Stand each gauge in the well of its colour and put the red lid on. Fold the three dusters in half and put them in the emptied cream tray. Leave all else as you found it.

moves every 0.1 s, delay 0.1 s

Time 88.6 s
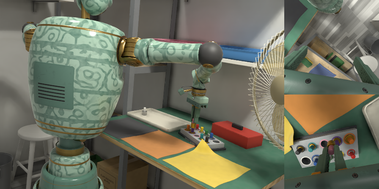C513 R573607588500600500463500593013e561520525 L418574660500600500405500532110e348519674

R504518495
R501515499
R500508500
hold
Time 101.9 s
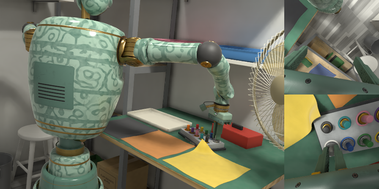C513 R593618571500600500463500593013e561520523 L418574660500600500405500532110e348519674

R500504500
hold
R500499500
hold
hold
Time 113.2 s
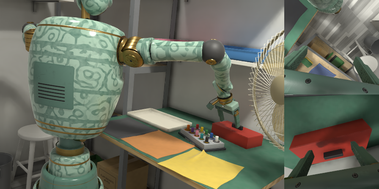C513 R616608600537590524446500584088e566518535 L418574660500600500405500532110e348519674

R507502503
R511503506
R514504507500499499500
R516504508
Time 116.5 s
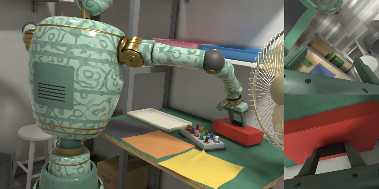C513 R629610607536590525443500582060e569528542 L419574660500600500405500532110e348519674

R488492495500502500500
R484489493500503500500
R480487492501503500500
R478486492501503500500
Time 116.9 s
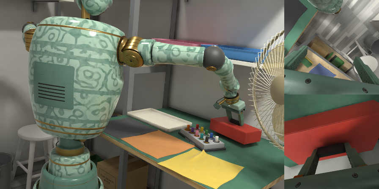C513 R623606605537590524446500584060e568522538 L419574660500600500405500532110e348519674

R477486491500504500500
R477486491500504501500e492487486
R477486492500504501500
R477487492500504500500
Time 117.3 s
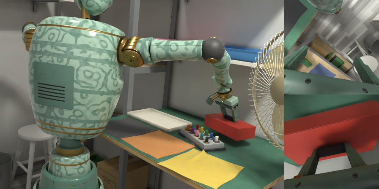C513 R614601601538590522451499587060e564515531 L418574660500600500405500532110e348519674

R475491491500504500500
R474495491
R474497491500502500500
R474499490499502500500
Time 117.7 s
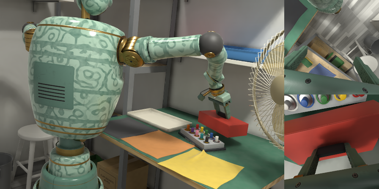C513 R603598597540589521455499589060e561510527 L418574660500600500405500532110e348519674

R474500490499502501500
R473500491500502501500
R473499491
R474499491500501500500
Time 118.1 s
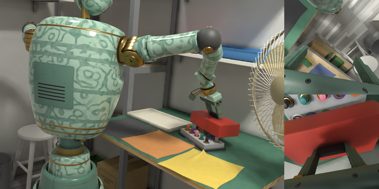C513 R592598593540590519458499591060e558506524 L419574660500600500405500532110e348519674

R475500491500502500500
R477502491500502500500
R484508494e499505497
R492513497
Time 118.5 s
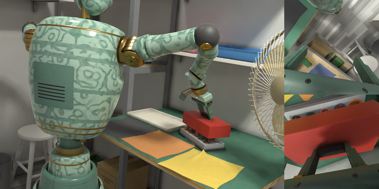C513 R582598589541589518460499592060e557505522 L418574660500600500405500532110e348519674

R497514499
R499510499
R499505500
hold
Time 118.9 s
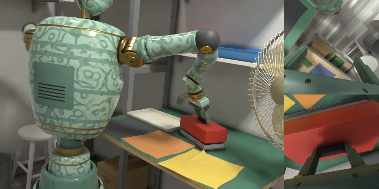C513 R581604588541590518460499592060e558508523 L419574660500600500405500532110e348519674

hold
hold
R501500500500501500500
R501501500
R501501501
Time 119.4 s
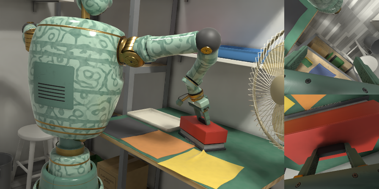C513 R581604588541590518461499592060e559509524 L418574660500600500405500532110e348519674

R500501501
R500500501500501500500
hold
hold
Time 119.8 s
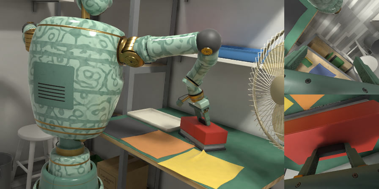C513 R582605589541590518462499593060e559509524 L418574660500600500405500532110e348519674

R499499500
hold
R499500500500499499500
hold
R499501500
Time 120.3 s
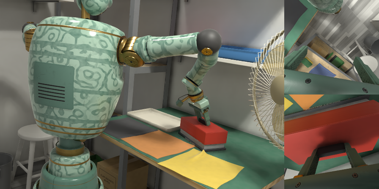C513 R582605589541589518461499592060e559509524 L418574660500600500405500532110e348519674

hold
R499500500
hold
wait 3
R500501499
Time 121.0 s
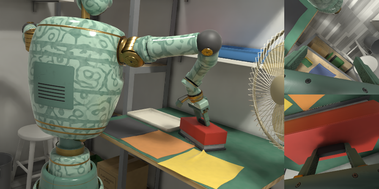C513 R581606589541589518461499592060e560510525 L418574660500600500405500532110e348519674

R499503499
R499503500
R499502500
R500502500
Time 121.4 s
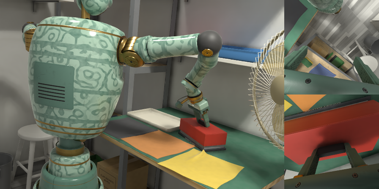C513 R581607589541589518461499592060e560511525 L418574660500600500405500532110e348519674

R500503500
R500503500
R499502500
R499502499
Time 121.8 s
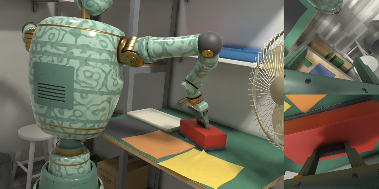C513 R581609589541589518461499592060e561511526 L419574660500600500405500532110e348519674

R499502499
R500503499
R500503500
R500502500
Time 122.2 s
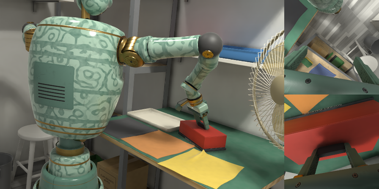C513 R581610589541589518461499592060e561512526 L418574660500600500405500532110e348519674

R499502500
R499503500
hold
R500499500
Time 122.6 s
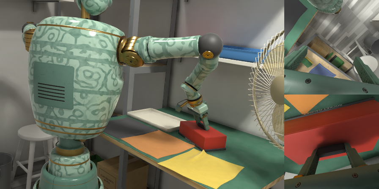C513 R581611589542589518461499592060e562513527 L418574660500600500405500532110e348519674

hold
hold
hold
hold
hold
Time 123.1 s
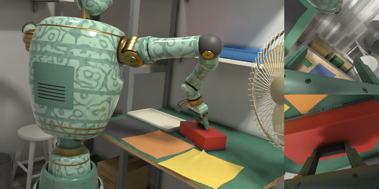C513 R581611589541589518461499592060e561513527 L418574660500600500405500532110e348519674

R499500499
R499502499
R499503499
R499505500
hold
R499504500
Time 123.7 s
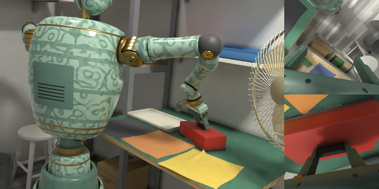C513 R581611589542589518461499592060e562513527 L418574660500600500405500532110e348519674

hold
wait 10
R500501500
R500502500500500501519
hold
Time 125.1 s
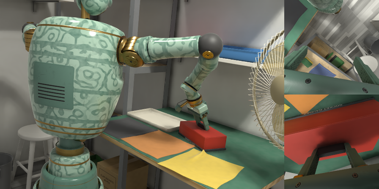C513 R581611589542589518461500592067e562513527 L418574660500600500405500532110e348519674

hold
R500502498
R500501498
R500495498
R500487498
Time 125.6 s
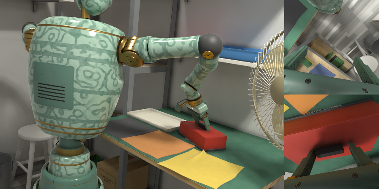C513 R581610589541589518461500592079e561512526 L418574660500600500405500532110e348519674

R500477499
R500472500
R500481500
R500493500
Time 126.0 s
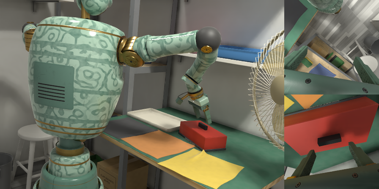C513 R581601589541589518462500592079e558506523 L418574660500600500405500532110e348519674

hold
hold
R494499504500501502471 L499501500500502500460
R487499509499503503500 L498503501500505500460
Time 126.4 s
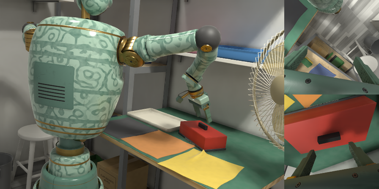C513 R580601590540590518462499593071e558506524 L418575660500600500406500533102e347519674

R479499515499505505500 L498506503500509500460
R472499520498506507500 L497509504500512500478
R465499524498507509500 L496510504500514500500
R462498527497509511500 L496511505500516500500
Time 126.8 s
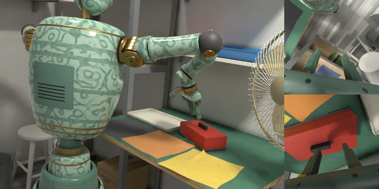C513 R569600597533594512471498596050e563513530 L417578661499600500413500549050e346523674

R460498528497510511500 L496512505500517500500
R459498528497509511500 L496512505500517499500
R458499527498509511500 L496512505500517499500
R457500526498509510500 L495512505501516500500
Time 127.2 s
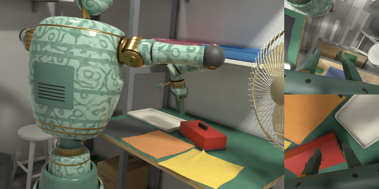C513 R551600609519598504485499599050e570528543 L415583664500600500428500569050e343529673

R457502524499509507500 L496512505501516500500
R457503522500509503500e504535543 L496511505500517500500
R456504519500508502500 L495511505500517500500
R456504519500508502500 L495512505500517500500
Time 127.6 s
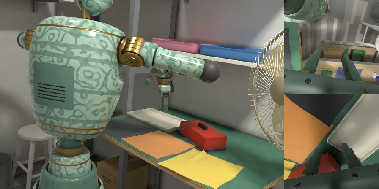C513 R532601618512599501498499600050e571543562 L413589666500600500447500585050e341534671

R455505518500508502500 L496512504500517500500
R454505518500508502500e489521551 L496512504500516500500
R454505517500509502500e487511552 L496511505501516499500
R455505517501509502500e485505552 L496511505501517499500
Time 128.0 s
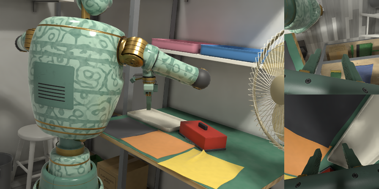C513 R512603625510600500511499599050e565552584 L411594668500600500470500595050e339538669

R455505517501508502500e482503551 L496512505500517500500
R455505518500508502500e478500551 L496512505500517500500
R454505518500508502500e475497549 L496511505500517500500
R454505517501509502500e472496546 L496512505501516500500
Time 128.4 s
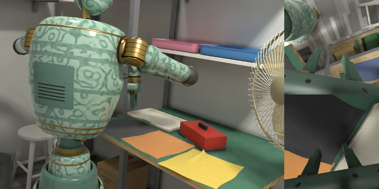C513 R493606633508600499523499597050e555553606 L410599670500600500495500600050e337542667

R455505517501509503500e470496541 L496512505501516500500
R455505518501508503500e468498538 L496512504500517499500
R454505518501508503500e465501534 L496511505500517499500
R454505518500509503500e463505529 L495511505500517500500
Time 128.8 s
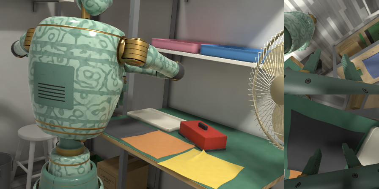C513 R473608640505600500536499593050e540552622 L408605672500600500520500598050e335546665

R454505518500509503500e462503525 L496511505501517500500
R455505517501508503500 L496512504501516500500
R459504516501508502500 L496511504500514500500
R465504514501507502500e469500515 L497509504500513500500
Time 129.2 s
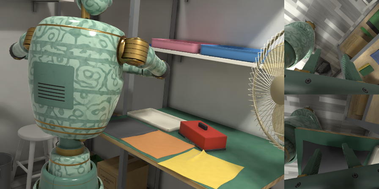C513 R454611647502600500547499588050e523553631 L406610674500600500542500591050e334548663

R473503511501505502500e477497511 L498506503500510500500
R482501507501503502500 L499504501500507500500
R490500503 L499502500
R497500501500501501500 L500500500
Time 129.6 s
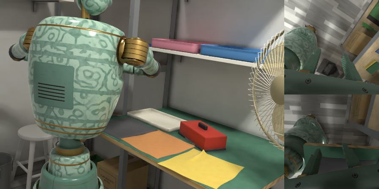C513 R445612650500600500552500586050e515553635 L405612675500600499552501585050e334549663

hold
R501500500500500500500
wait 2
L500499499
R500499499
hold
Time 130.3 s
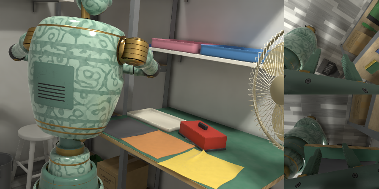C513 R445612650500600500552500585050e515553634 L405612675500600500552500585050e334549663

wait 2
B499498498
B496490490
B491480480
B486470470
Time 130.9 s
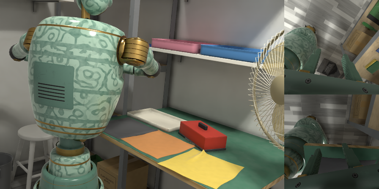C513 R449612648500600500554500584050e521553629 L409612674500600499553500584050e340549663

B483463462
B480457456
B478453452
B477451451
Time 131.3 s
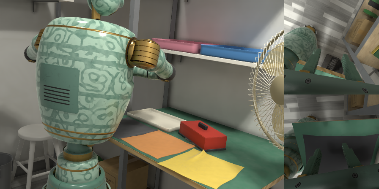C513 R471612632500600500563500578050e542553603 L435612663500600499563501578050e367549659

B477453452
B479457455
B483463462
B487470470
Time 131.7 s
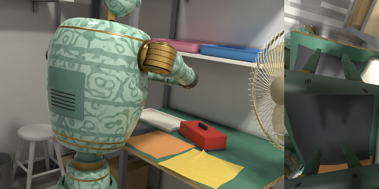C513 R496612610500600500573500568050e560553573 L464612645500600500573501568050e394549652

B491479479
L499500500500500499500 B495489489
L498500501
hold
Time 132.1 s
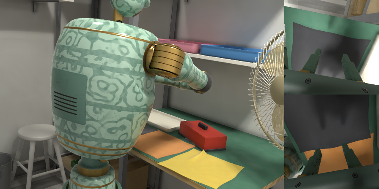C513 R504612600500600500577500564050e565553563 L474612637500600500577500564050e402549649

hold
hold
hold
hold
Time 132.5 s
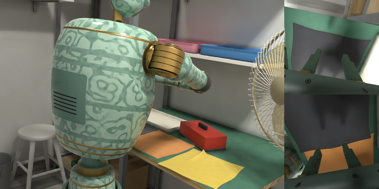C513 R504612601500600500577500564050e565553564 L474612638500600500577500564050e402549649

R499505501 L499505500
R499510501 L499510500
R499517502 L499517500
R498521504500501500500 L498521500
